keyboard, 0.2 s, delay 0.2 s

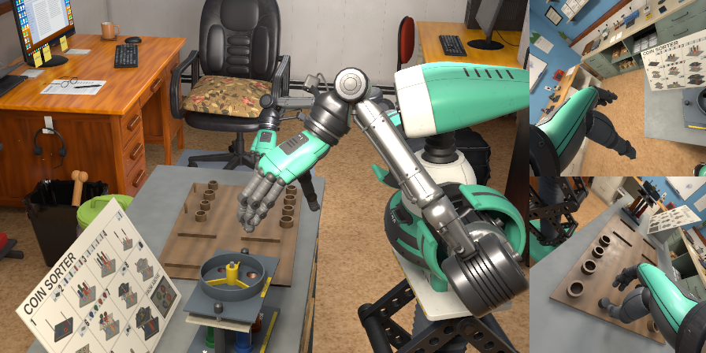R 20 903 1803, 0 100 -1, -18 -1 -98, 36, tips 14 21 125, 24 72 126, 6 72 125, -10 40 66, -22 39 59. L 28 496 863, 0 100 1, 93 0 37, 96, tips 15 12 123, 21 -106 124, 4 -106 125, -13 -107 122, -28 -104 102. Base. Camera 977, 0 45 89, 100 -1 0

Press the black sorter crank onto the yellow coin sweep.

R> a1 f2
